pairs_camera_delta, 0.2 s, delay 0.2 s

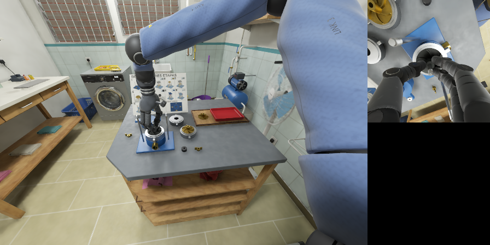R -156 16 640, 0 81 58, -45 52 -72, 10, tips 0 -17 176, 15 16 178, -15 15 178. Base. Head -12 36. Camera 506, 0 -81 -58

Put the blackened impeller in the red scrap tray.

position x=+0 y=-2 z=-2 grip=-10 thumb thumb_x=+0 thumb_y=+6 thumb_z=-2 index index_x=+0 index_y=-5 index_z=-2 middle middle_x=+0 middle_y=-5 middle_z=-2 | base forward=+0 left=+0 turn_left=+0.0 | head pan=+0.1 tilt=+0.0
